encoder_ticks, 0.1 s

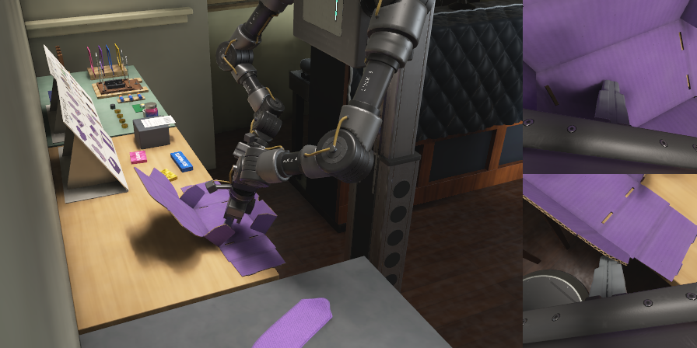R joints 30 31 -120 99 47 -44 24, 333 -116 804, 60 34 -72, 71 -63 30, 0. L joints 32 23 -73 83 -38 -38 81, 440 76 797, 22 -33 -92, -51 -84 19, 0. Torso joints 930. Base. Camera 832 1291 1650, -33 -81 -48, -92 38 -1
2389,2398,681,3170,2586,1542,2317,0,2415,2313,1220,2988,1615,1619,2973,0,930,0,0,2048

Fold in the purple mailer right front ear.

2449,2420,728,3201,2385,1504,2459,5,2412,2306,1214,2967,1624,1627,2962,0,929,0,0,2048
